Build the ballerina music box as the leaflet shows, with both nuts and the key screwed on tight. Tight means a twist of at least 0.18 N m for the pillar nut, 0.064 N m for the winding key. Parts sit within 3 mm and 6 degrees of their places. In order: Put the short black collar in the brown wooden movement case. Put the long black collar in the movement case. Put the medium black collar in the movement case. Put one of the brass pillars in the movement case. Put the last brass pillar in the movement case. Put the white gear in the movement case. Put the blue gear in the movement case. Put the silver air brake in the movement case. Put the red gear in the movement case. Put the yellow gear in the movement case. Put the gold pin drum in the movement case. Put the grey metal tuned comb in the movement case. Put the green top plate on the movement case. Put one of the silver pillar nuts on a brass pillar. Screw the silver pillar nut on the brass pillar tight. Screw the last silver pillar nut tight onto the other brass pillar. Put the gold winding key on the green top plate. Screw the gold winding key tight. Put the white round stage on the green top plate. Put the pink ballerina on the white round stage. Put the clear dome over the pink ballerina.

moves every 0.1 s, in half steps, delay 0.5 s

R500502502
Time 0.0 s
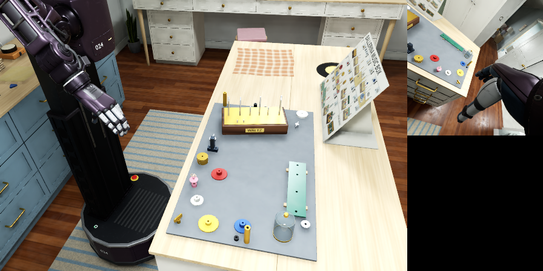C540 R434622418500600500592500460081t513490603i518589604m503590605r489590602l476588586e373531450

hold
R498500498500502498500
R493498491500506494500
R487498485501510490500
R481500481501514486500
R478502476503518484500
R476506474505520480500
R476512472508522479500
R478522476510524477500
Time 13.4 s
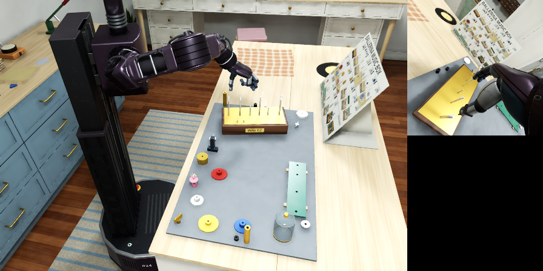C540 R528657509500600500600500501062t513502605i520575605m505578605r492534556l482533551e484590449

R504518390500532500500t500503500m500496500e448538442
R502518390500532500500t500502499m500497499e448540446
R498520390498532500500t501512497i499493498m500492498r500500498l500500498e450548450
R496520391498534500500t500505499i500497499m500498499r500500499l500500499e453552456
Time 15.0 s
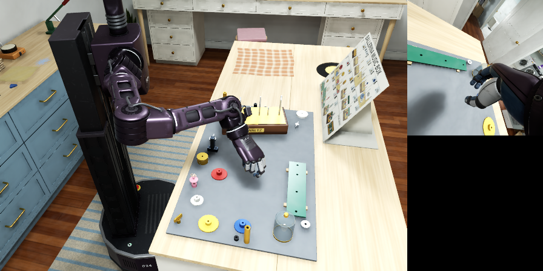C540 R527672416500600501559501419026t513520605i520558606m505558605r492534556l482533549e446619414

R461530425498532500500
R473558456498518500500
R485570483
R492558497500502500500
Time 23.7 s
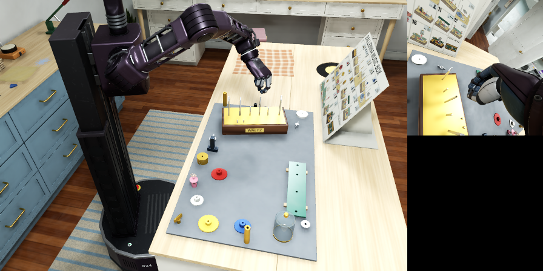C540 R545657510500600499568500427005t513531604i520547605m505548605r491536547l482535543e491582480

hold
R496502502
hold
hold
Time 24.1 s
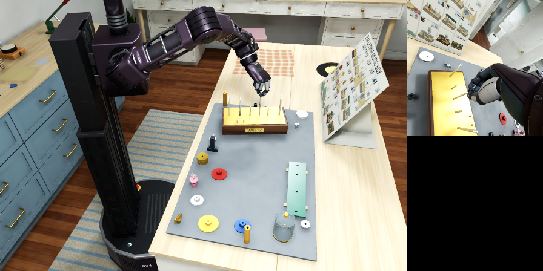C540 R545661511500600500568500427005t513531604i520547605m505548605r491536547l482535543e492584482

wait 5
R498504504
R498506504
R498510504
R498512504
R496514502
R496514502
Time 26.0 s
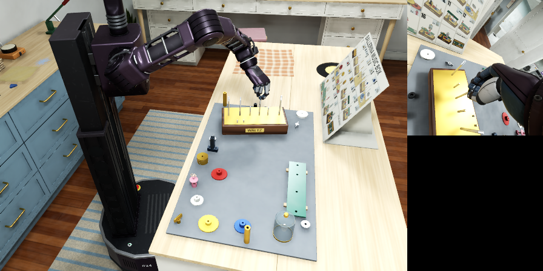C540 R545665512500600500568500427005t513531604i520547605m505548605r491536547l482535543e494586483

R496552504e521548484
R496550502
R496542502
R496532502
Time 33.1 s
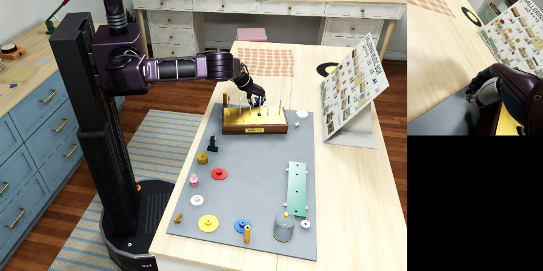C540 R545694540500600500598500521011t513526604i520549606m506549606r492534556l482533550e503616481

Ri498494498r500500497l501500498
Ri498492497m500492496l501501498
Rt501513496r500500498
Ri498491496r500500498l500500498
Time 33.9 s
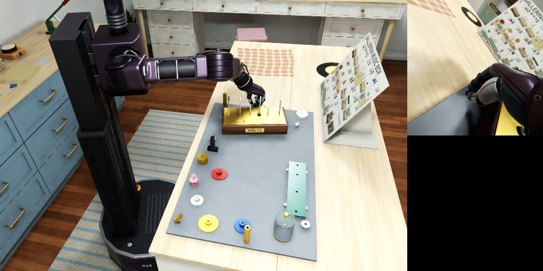C540 R545694540500600500598500521006t513529604i520546606m506548605r492534552l483534547e503616481

R483448483500494500500r500501498l500501498
R474438466500486500500e481448438
R465434453500480500500
R460432447500478500500t502512496i499493498m500493497r500501499
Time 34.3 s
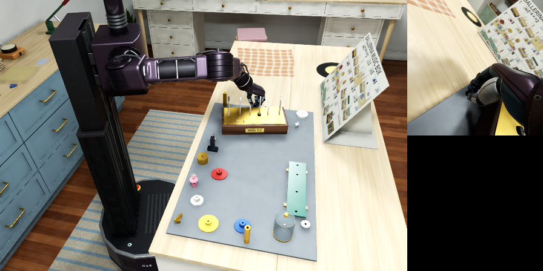C540 R545693540500600500598500521006t512528604i520545605m505547605r492534550l482534545e503615480

R458434445500478500500t502514495i498493497m500493496
R456434445500478502500t503515495i498492497m499492496
R456432443498478502500r499501499
R456434445498478502500e439480409
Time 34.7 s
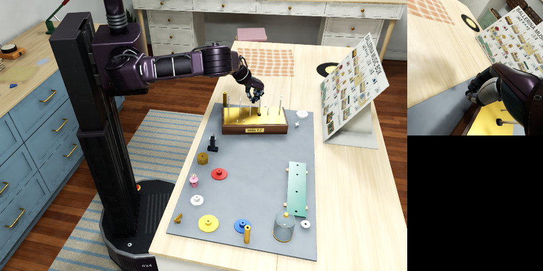C540 R541680534500600500596500529006t512528604i520546605m505547606r492535548l482535543e499605470

R460444449500478502500e440492417
R465458457500480502500
R478488476
R490516493498496500500
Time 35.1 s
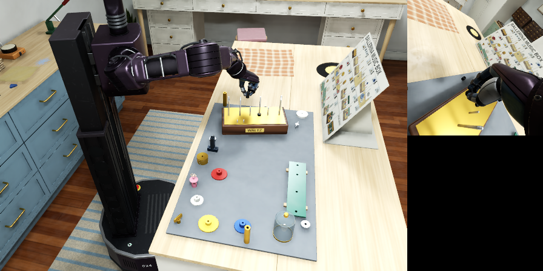C540 R533666521500600500590499543005t512528604i520545606m505547605r492536547l482535543e490596454

R496522502
hold
hold
hold
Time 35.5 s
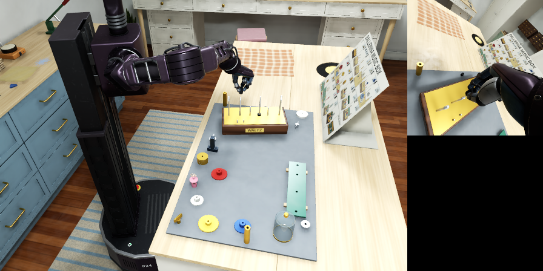C540 R526657512500600501584499554005t513529604i520546606m504546605r491536547l482535543e480594441

hold
hold
hold
hold
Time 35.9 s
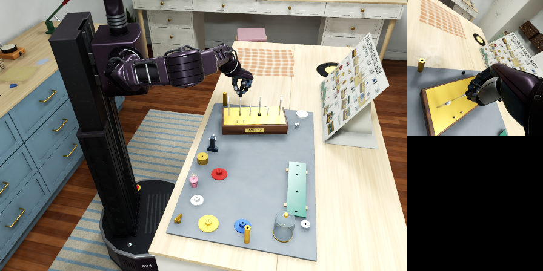C540 R526659512500600500584500555005t513529604i520546606m504546605r491536547l482535543e480595441

R496504504
R498506506
R498508506
R498512506
R496514504
R496514504
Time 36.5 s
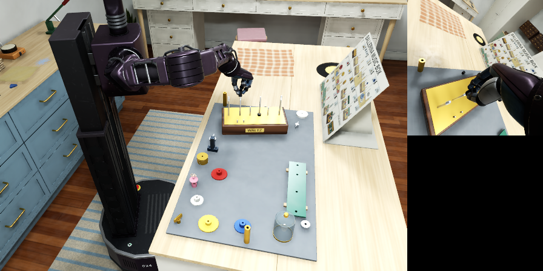C540 R526659512500600500584500555005t513529604i520546606m504546605r491536547l482535543e480595441

R496514504
R496514504t502514495i497491496
hold
hold
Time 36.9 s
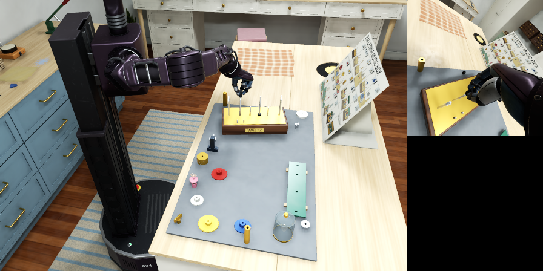C540 R527661512500600500584500555005t513529604i520546606m504546605r491536547l482535543e481596442

hold
R494520504
R494538502
R496550502
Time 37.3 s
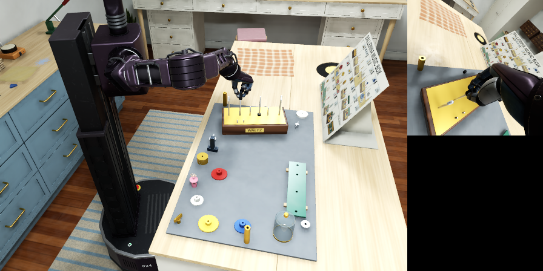C540 R527663512500600500584500555005t512529604i519546605m504546605r491536547l482535543e482597442

R496554504
R496556504e508532497
R496554504e508530499
R496548504
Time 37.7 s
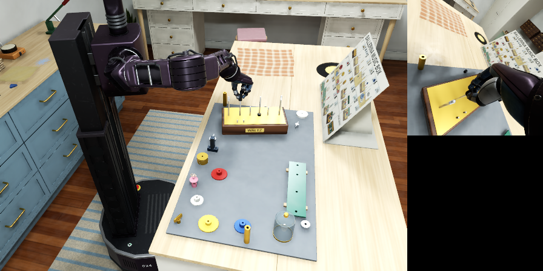C540 R526667512500600500584500555005t512528604i519546605m504546605r491536547l482535543e483600442

R496536504
R496520502
hold
R496504504
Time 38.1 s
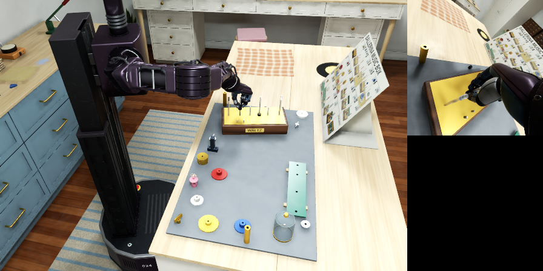C540 R527677512500600500584500555005t512528604i519546605m504546605r491536547l482535543e486606442

hold
R496502504
Rt501507498i499496499m500497499
Rt500501500i500500501m500499500
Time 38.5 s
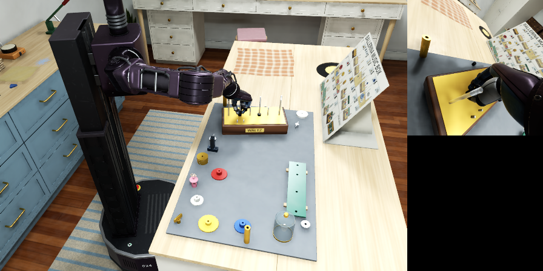C540 R527682512500600500584500555005t512528604i519546605m504546605r491536547l482535543e487610442

Rt500498500i500502500m500502500
Rt500496500i500504499m500504500
Rt500491500i500509499m500511500r500500501l500500501
Ri500512499m500511499r501497503l501498502
Rt500497500i500508500m501507499r500498505l500499504
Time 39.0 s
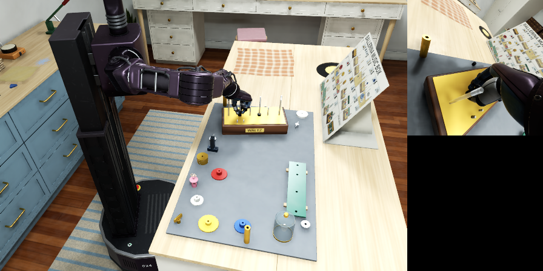C540 R527682512500600500584500555006t512528604i519546606m504547606r491536547l482535543e487610442

Rm501502500r500499503l500499503
Ri501500500r500500502
Rr500501503l500500501
Rl501500501
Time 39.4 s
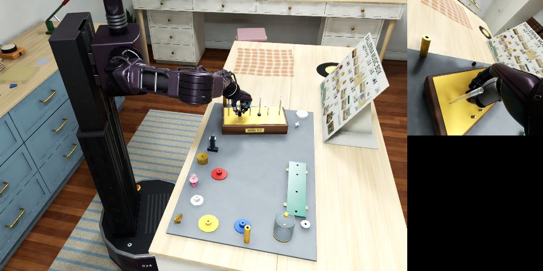C540 R527682512500600500584500555020t512521604i519553605m504554606r491536547l482535543e487610442

Rr500500503l501500501
R496490502l500500501
R496470502l500500501e485488485
R496444504l500500501e479478480
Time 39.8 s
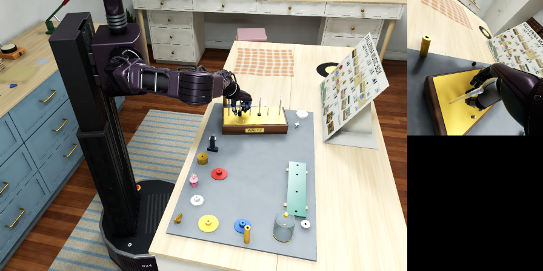C540 R527682512500600500584500555026t512520604i520558605m505559605r492534552l482533547e487610442

R496420504l500500501
R503408510l500500501
R516410521500496500500
R537442539500494500500
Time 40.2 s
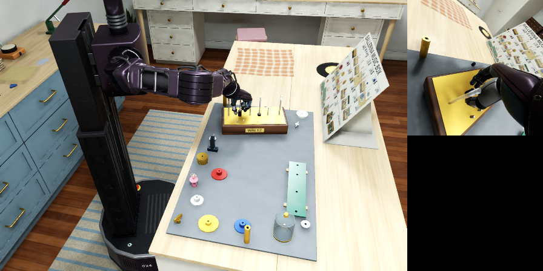C540 R527679512500600500584500555026t512520604i520558605m505558605r492534555l482533548e486609442

R558492556500490500500
R571536564500488502500e551520566
R575556566500488500500
R570566561500490498500
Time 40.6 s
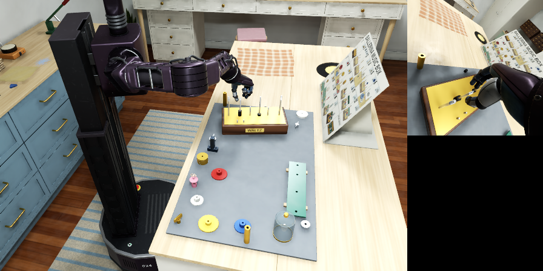C540 R528661514500600500583500555026t512520604i520558605m505558605r492534555l482533549e483599442

R562572559500490498500
R551578548500492498500
R532586532500494498500
R515580517e516558525
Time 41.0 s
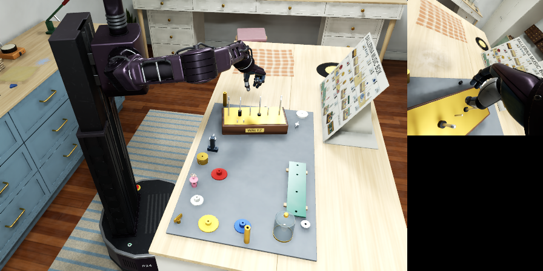C540 R543664525499600500579501562026t512520604i520558605m505558605r492534555l482533549e492600456

R502564506e509544513
R494540504e504530502
Re500516496
hold
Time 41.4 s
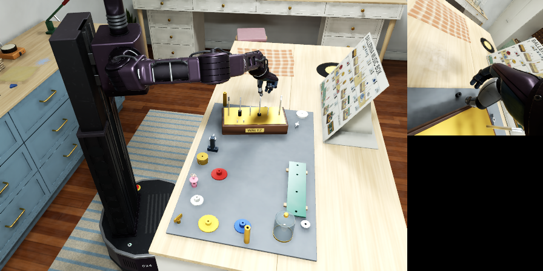C540 R554679535499600500575501567026t512520604i520558605m505558605r492534555l482533549e500612469

R494502502
hold
hold
hold
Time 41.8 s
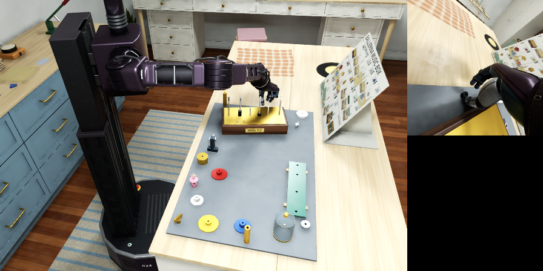C540 R555688536499600500574500567026t512520604i520558605m505558605r492534555l482533549e502617471

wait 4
R492518501
R490532501
R490538501
R492530503
R492520503
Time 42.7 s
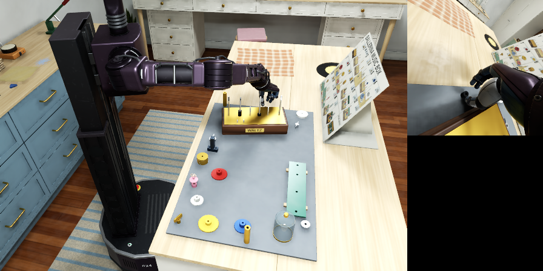C540 R555688536500600500574500567026t512520604i520558605m505558605r492534555l482533549e501617471

hold
hold
hold
hold
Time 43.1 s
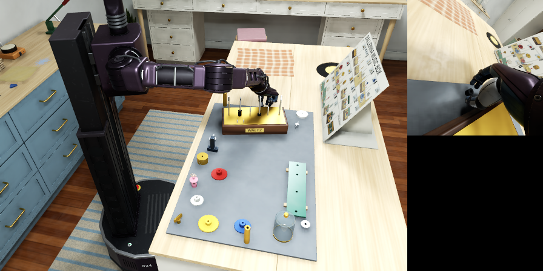C540 R555695535500600500574500567026t512520604i520558605m505558605r492534555l482533549e502621472

hold
R494500502
hold
hold
R492502501
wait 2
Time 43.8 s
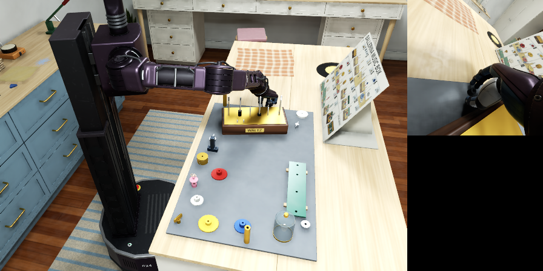C540 R555695536500600500574500567026t512520604i520558605m505558605r492534555l482533549e502622472

Rt500505500i500496500m500495500
hold
Rt500505500i500496500m500494500
Rt500504500i500496500m500494500
Rt500504500i500496500m500494500
Rt500504500i500496500m500494499
Rt500504500i500495500m500494499
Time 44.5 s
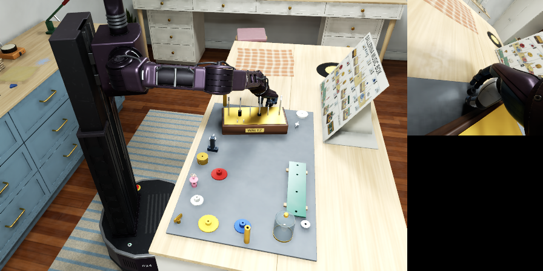C540 R555695535500600500574500567021t512522604i520556605m505556606r492534555l482533549e502622472

Rt500499500i500495500m500499500
Ri500495500
Rt501507498i499499499m500497498
Rt501514496i499498498m500494497r500500498l501500499
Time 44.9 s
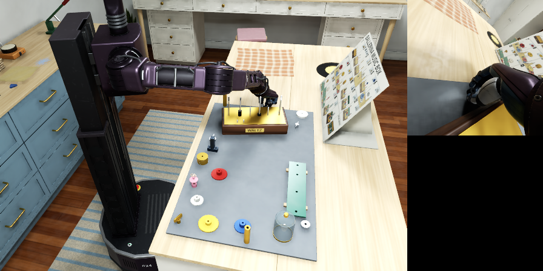C540 R555695535500600500574500567010t512527604i520551605m505549606r492534555l482533549e502622472

Rt501514496l501500498
Ri499495499r500500497
Rt501511497l501500498
Ri498494498m499494497r500500498l501500498
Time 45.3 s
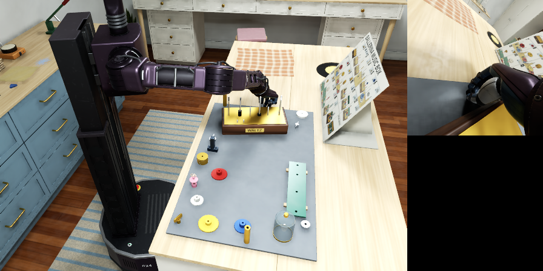C540 R555695535500600500574500567009t512526605i521547606m505547606r492534555l482533549e502622472

Rr500500498
Rr500500498l500500498
R494498502
R494478502i499495498r500500498l500500498
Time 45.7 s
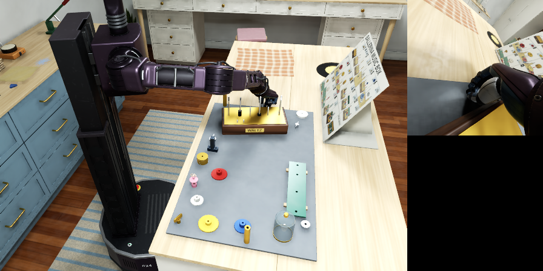C540 R555695535500600500574500567006t513529604i521548606m506547605r492534553l482533548e502622472

R492458501500502500500
R488446497500510500500
R485448491500520500500t500511496r500501499l500501499e491460481
R483456485498530500500
